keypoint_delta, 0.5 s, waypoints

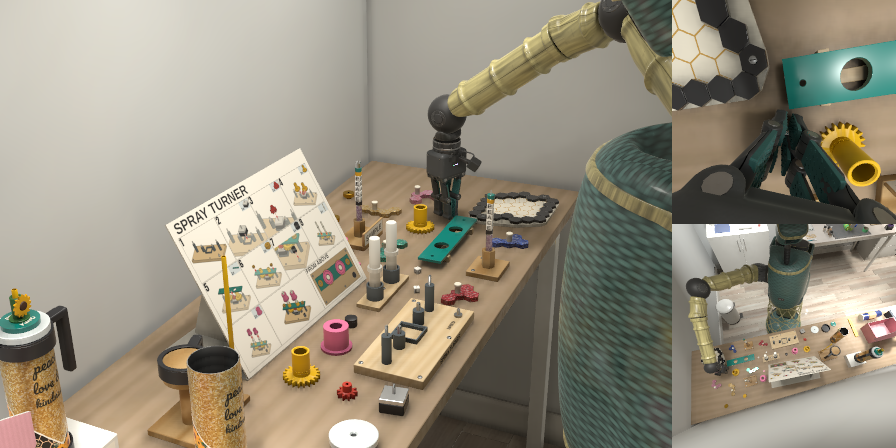R 232 899 2045, 1 100 -1, -79 0 -62, 6. Base. Camera 926, -1 41 91, 100 3 0

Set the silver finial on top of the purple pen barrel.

R510309472491500503511500500 B500500500
